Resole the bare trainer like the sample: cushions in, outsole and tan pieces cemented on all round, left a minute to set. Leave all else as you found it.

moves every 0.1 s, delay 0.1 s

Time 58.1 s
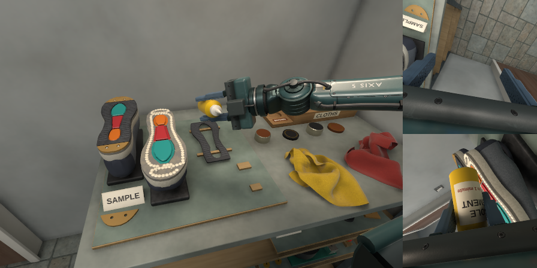C538 R501569358413535535518588456040e610526300 L396548304500600500406500467110e382497230 E481538

R514513496485507501500e506500492
R514512496486507501500e509507491
R515513496485509502500e510512490
R518515495482511503500e512516487
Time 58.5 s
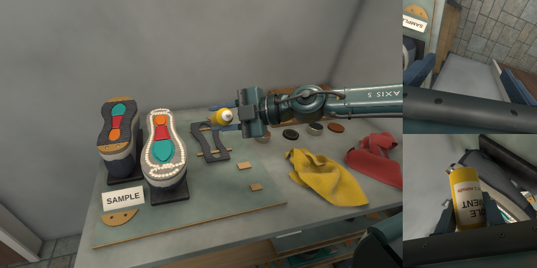C538 R508574356416541536509576436040e614529296 L396548304500600500406500467110e382497230 E481538

R520517494480512503500e514518484
R521518494479514504500e514521483
R525522492475517505500e516525478
R530525491472521506500e515527473
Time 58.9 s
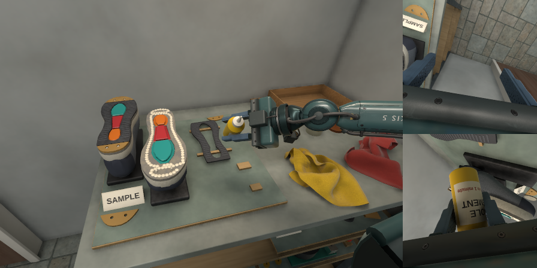C538 R517582353421548539490552415040e620539288 L396548304500600500406500467110e382497230 E481538

R532526491471523507500e513526472
R530527491472522507500e510516475 Le500500500
R525531492477519506500e507506484
R521535493481516504500e503502490
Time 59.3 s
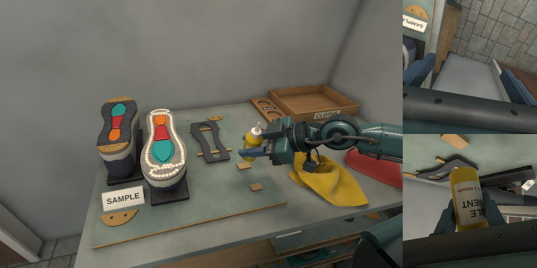C538 R529593349429557541459514410040e624546278 L396548304500600500406500467110e382497230 E481538

R511528497491509502500e501499500
R502519500498502501500e499497506
R500510500e499498505
hold
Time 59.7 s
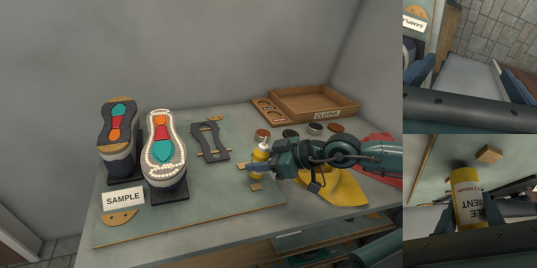C538 R534605348432560542448500414040e624545278 L396548304500600500406500467110e382497230 E481538

R500500499
hold
hold
R500500500
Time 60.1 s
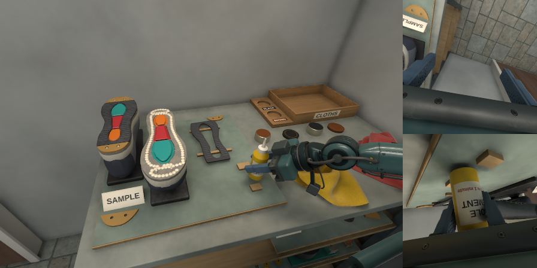C538 R534605347432560542448501414040e624545278 L396548304500600500406500467110e382497230 E481538

R500502500500500499500
R500504500
R500505500499501499500
R500504500
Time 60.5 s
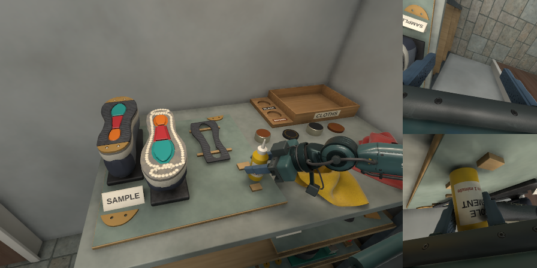C538 R534607348433561542448501415040e624545279 L396548304500600500406500467110e382497230 E481538

R500504500500500500500
R500500500
hold
hold
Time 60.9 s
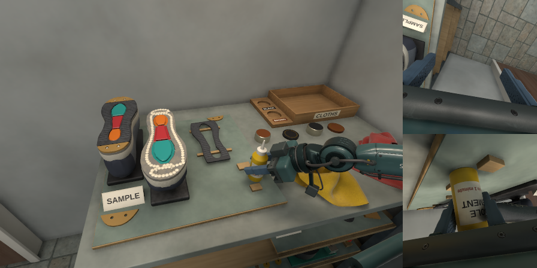C538 R534607348433561542448501415040e624545279 L396548304500600500406500467110e382497230 E481538

hold
hold
hold
R500500500500500500519
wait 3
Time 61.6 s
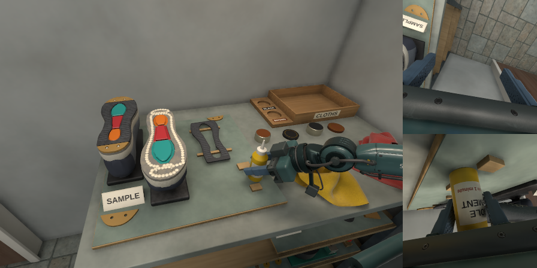C538 R534607348433561542448501415055e624545279 L396548304500600500406500467110e382497230 E481538

R501499499
R506493496
R512484493
R520472488
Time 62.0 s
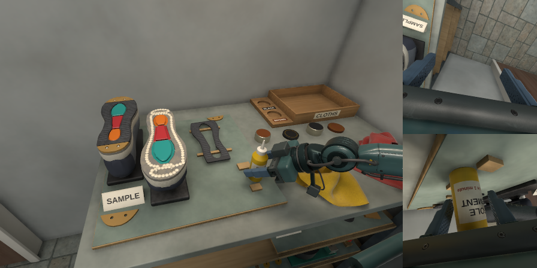C538 R536605346433561542448501415059e626546274 L396548304500600500406500467110e382497230 E481538

R524462485e510507455
R518451488e505506466
R508445494e502505483
R502444498e500503497
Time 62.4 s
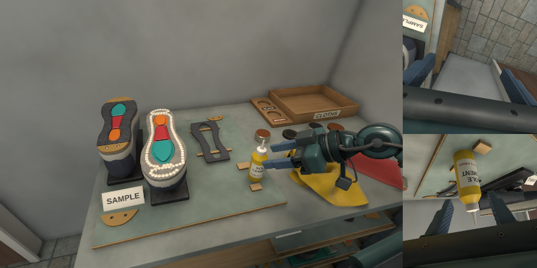C538 R544586342432561542448501415059e628549260 L396548304500600500406500467110e382497230 E481538

R500448499500500499500e499501506
R499460500
R499474500
R500488501
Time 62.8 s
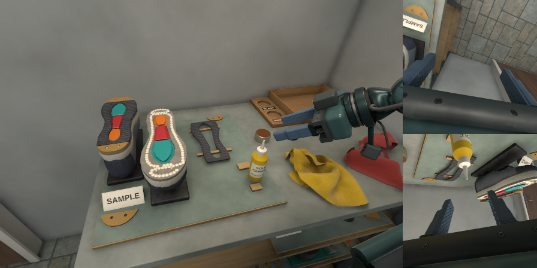C538 R544566341433561542448501415059e628549262 L396548304500600500406500467110e382497230 E481538

hold
hold
hold
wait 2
B499499506
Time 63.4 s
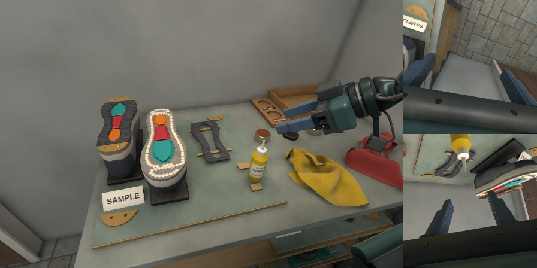C538 R544564341433561542448501415059e628549263 L396548304500600500406500467110e382497230 E481538

B498497517
B497495530
B496492541
B495490551
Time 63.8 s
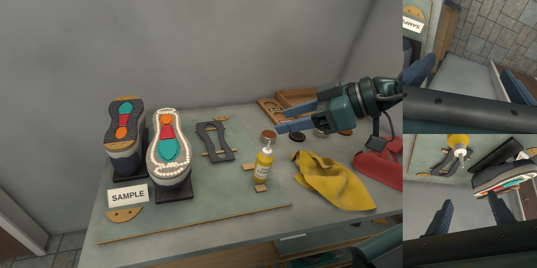C538 R544564341433561542448501415059e628549265 L396548304500600500406500467110e383497228 E481538

B495489560
B494488567
B493487572
B493486575
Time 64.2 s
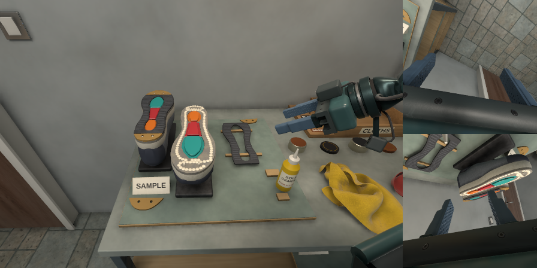C538 R544564341433561542448501415059e627549266 L396548304500600500406500466110e383497226 E481538

B493486576
B494487573
B494487570
B494488566
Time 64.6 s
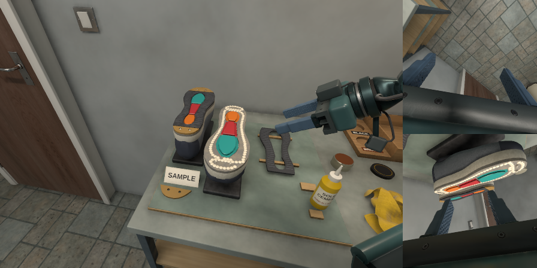C538 R544564341433561542448501415059e627549266 L396548304500600500406500467110e383497227 E481538

B494489559
B495491549
B496493538
R500500500 B498495528
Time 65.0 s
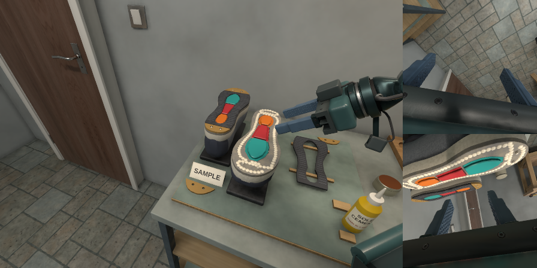C538 R544564341433561542448501415059e628549264 L396548304500600500406500467110e383497228 E481538

B499497516
hold
hold
B500500500 E499500
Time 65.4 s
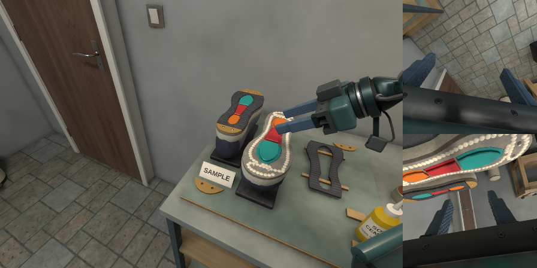C538 R544564341433561542448501415059e628549262 L396548304500600500406500467110e382497230 E481538

E486499
E458499
E425498
E399498
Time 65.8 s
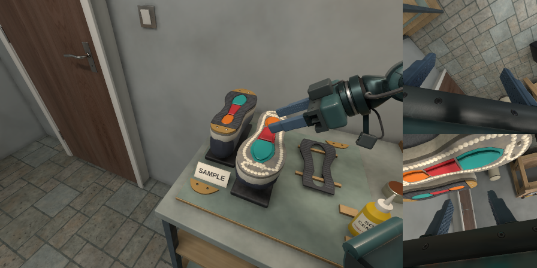C538 R532564345429561535456501410059e624549275 L389548293500600500410500457110e383497219 E475538

E390498
E400498
E430498
hold
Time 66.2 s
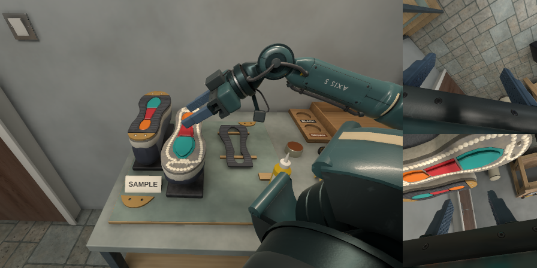C537 R478564348421561501500501400059e591549324 L372548239500600500437500422110e398497169 E449537

hold
hold
hold
hold
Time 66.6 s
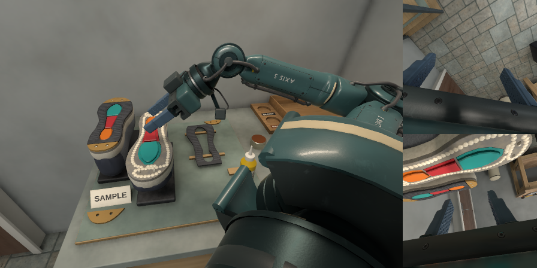C537 R468564346421561494508501400059e582549332 L371549228500600500444500417110e404497161 E444537

hold
R501500501500500500480
R505500508500499497500
R510501517500499494500
R516503529500499491500
R523506540501498488500
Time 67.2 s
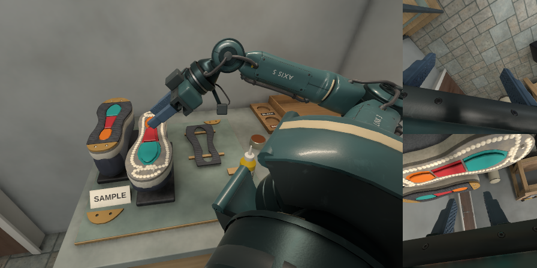C537 R471565351425566493510500400039e581548333 L371549228500600500444500417110e404497161 E444537

R527510546502497485500
R528516548502497484500
R528523548502498484500
R527528546503498484500
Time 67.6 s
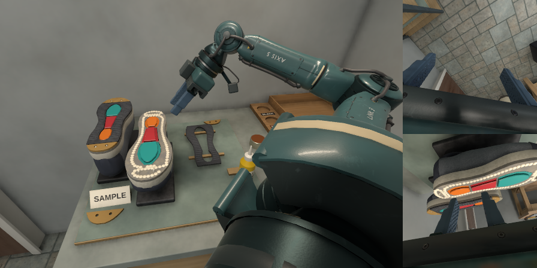C537 R483570371442581492514500401039e576545338 L371549228500600500444500417110e404497161 E444537

R526531544503497484500
R526534544503497483500
R525535542503498484500
R525536542504498484500
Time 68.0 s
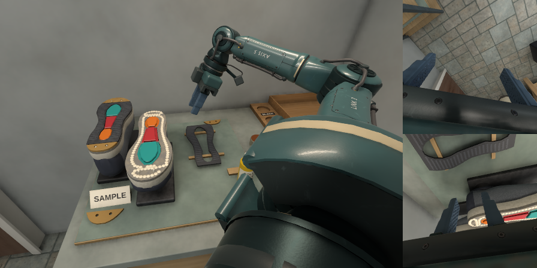C537 R495584390463593492518499402039e568542344 L371549228500600500444500417110e404497161 E444537

R526536543504497484500
R526535544504497484500e470496515 Le500500500
R524532541504498485500
R522528538505498487500
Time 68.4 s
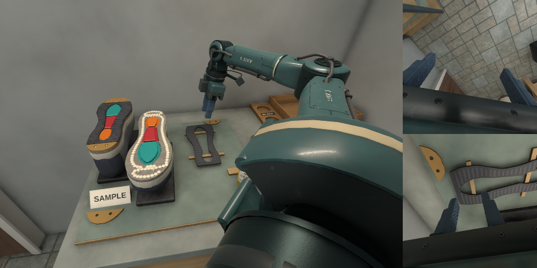C537 R507599409486599496523499403039e555541350 L371549228500600500444500417110e404497160 E444537

R517523528504498490500
R511516519503499493500
R505508510
R501502504501500498500
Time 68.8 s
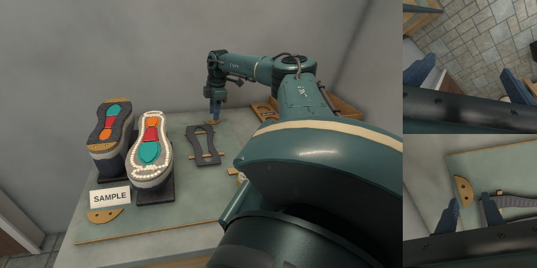C537 R513608420499600499525500403039e547542353 L371549228500600500444500417110e404497161 E444537

hold
hold
hold
R500502500
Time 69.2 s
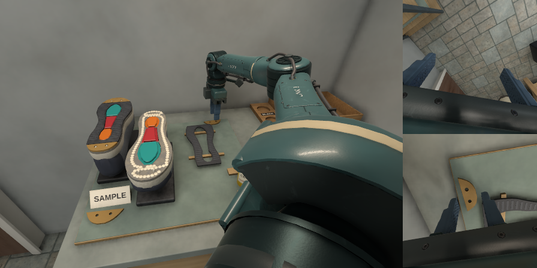C537 R513608420500600500525500403039e546542353 L371549228500600500444500417110e404497161 E444537

R500505500
R500506500
R500505500
R500505500500501500500
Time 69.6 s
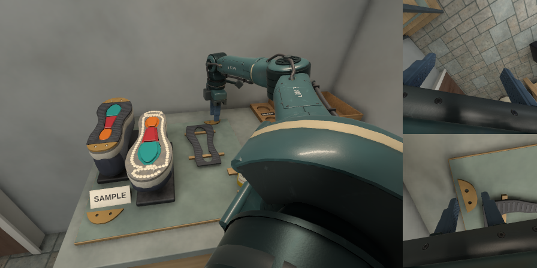C537 R513610420500600500525500403039e546543353 L371549228500600500444500417110e404497161 E444537

R500505501
R500505501
R500505500
R500505500
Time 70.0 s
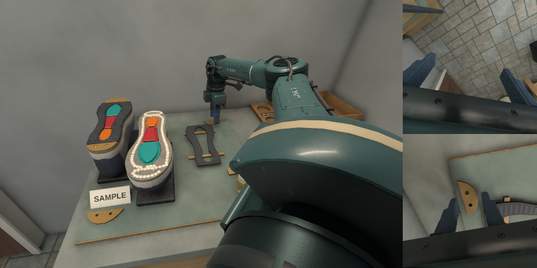C537 R513612420500600500524500403039e545543354 L371549228500600500444500417110e404497161 E444537

R500505500
R500505500
R500505500
R500505500
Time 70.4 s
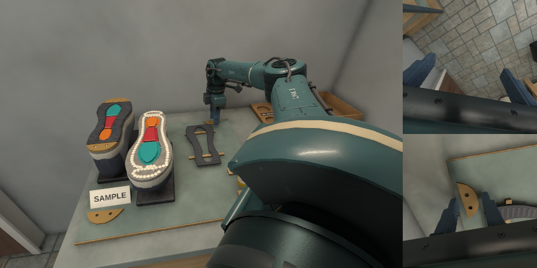C537 R513614420500600500524500403039e545544354 L371549228500600500444500417110e404497161 E444537

R500505500
R500505500
R500505500
R500500500
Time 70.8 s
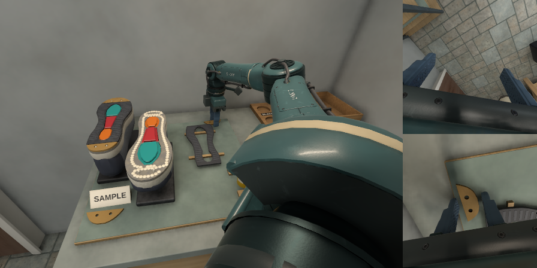C537 R513616421500600500524500403039e544545354 L371549228500600500444500417110e404497161 E444537

hold
hold
hold
hold
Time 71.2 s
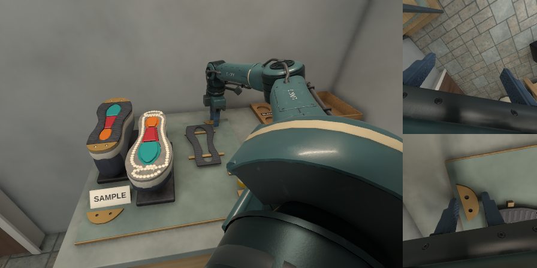C537 R513616420500600500524500403039e544545354 L371549228500600500444500417110e404497161 E444537

hold
R500500500500500500497
hold
R500500500500500500497
hold
R500500500500500500497
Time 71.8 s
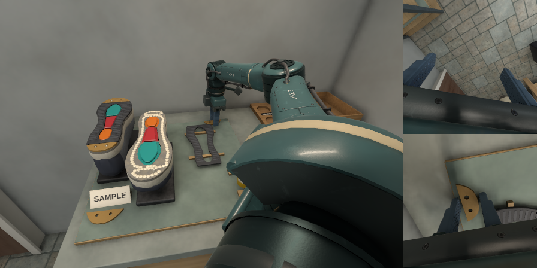C537 R513616420500600500524500403033e544545354 L371549228500600500444500417110e404497161 E444537

hold
R500500500500500500497
hold
R500500500500500500497
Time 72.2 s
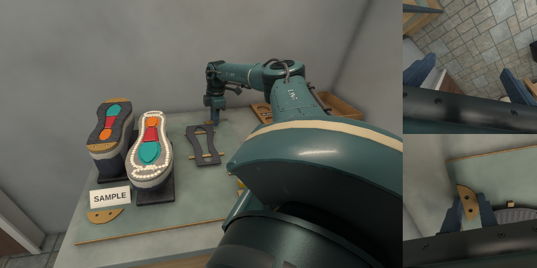C537 R513616420500600500524500403027e544545354 L371549228500600500444500417110e404497161 E444537

hold
R500500500500500500497
hold
hold
R499491499500499500500
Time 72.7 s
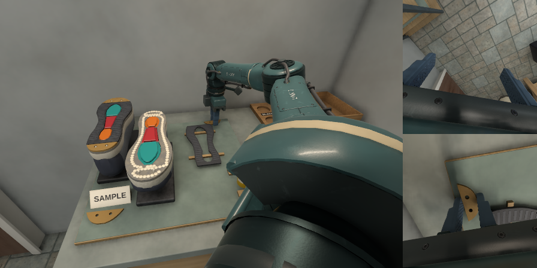C537 R513616420500600500524500403024e544545354 L371549228500600500444500417110e404497161 E444537

R497481498500495500500
R491476494500483500500
R485476488500471500500
R481477485500464500500
